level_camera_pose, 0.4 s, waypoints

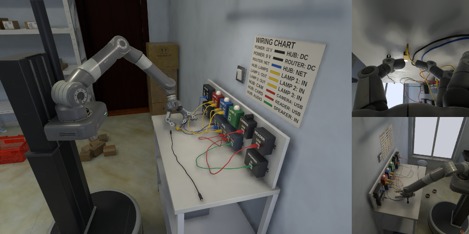R 12 638 1146, 23 86 -45, 92 -4 40, 23, tips 0 -24 158, 30 125 157, 0 22 160, -30 124 158. Camera 671, 0 45 89, 100 1 0
R503659536523586455592496540023t500500500i500500500m500500500r500500500

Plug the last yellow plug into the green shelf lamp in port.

R503663537524586455591495541023t500501500r500502498
